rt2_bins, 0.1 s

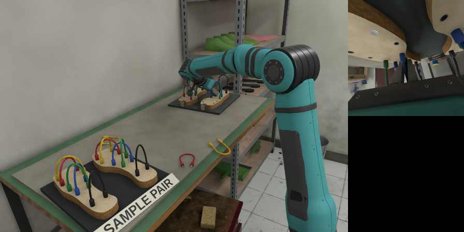R 640 -471 61, -23 -70 -68, 95 -32 1, 10. Camera 47 670 490, 56 -73 -39, -81 -58 -6

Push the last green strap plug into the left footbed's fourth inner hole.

0 128 128 131 126 128 128 255
